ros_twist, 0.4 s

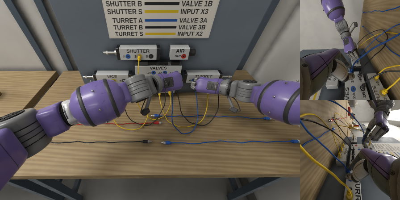R 679 -218 114, 83 13 -54, -3 98 20, 2, tips 14 34 124, 16 57 127, 6 45 65, -10 42 58. L 621 -90 176, 83 -11 -55, -1 98 -20, 2, tips 15 -35 125, 16 -58 126, 7 -45 64, -10 -42 57. Base. Head 0 45. Camera 164 0 527, 71 0 -70, 0 -100 0

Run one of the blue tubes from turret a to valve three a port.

right_twist: {linear: {x: 0.001, y: 0.000, z: 0.009}, angular: {x: 0.00, y: 0.29, z: 0.05}}
right_gripper: {position: 0.000}
right_thumb: {thumb_x: 0.000, thumb_y: 0.000, thumb_z: 0.000}
right_index: {index_x: 0.000, index_y: 0.000, index_z: 0.000}
right_middle: {middle_x: 0.000, middle_y: 0.000, middle_z: 0.000}
right_ring: {ring_x: 0.000, ring_y: 0.000, ring_z: 0.000}
left_twist: {linear: {x: 0.000, y: 0.000, z: 0.000}, angular: {x: 0.00, y: 0.00, z: 0.00}}
left_gripper: {position: 0.000}
left_thumb: {thumb_x: 0.000, thumb_y: 0.000, thumb_z: 0.000}
left_index: {index_x: 0.000, index_y: 0.000, index_z: 0.000}
left_middle: {middle_x: 0.000, middle_y: 0.000, middle_z: 0.000}
left_ring: {ring_x: 0.000, ring_y: 0.000, ring_z: 0.000}
cmd_vel: {linear: {x: 0.000, y: 0.000}, angular: {z: 0.000}}
head: {pan: 0.00, tilt: 0.00}
